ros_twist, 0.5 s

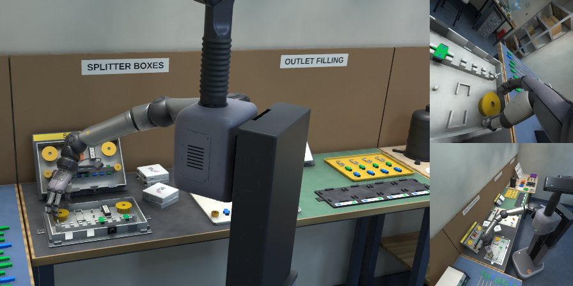R 553 -46 45, 5 7 -100, -18 98 6, 60, tips 14 2 104, 20 72 105, 4 77 105, -8 34 55. Base. Camera -486 1126 857, 40 -85 -36, -89 -44 6

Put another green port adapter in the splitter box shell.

twist: {linear: {x: 0.001, y: 0.000, z: 0.070}, angular: {x: -0.13, y: 0.08, z: 0.00}}
gripper: {position: 0.054}
thumb: {thumb_x: 0.000, thumb_y: 0.012, thumb_z: 0.000}
index: {index_x: -0.001, index_y: 0.001, index_z: 0.000}
middle: {middle_x: 0.003, middle_y: -0.009, middle_z: 0.000}
ring: {ring_x: 0.000, ring_y: 0.000, ring_z: 0.000}
cmd_vel: {linear: {x: 0.000, y: 0.000}, angular: {z: 0.000}}
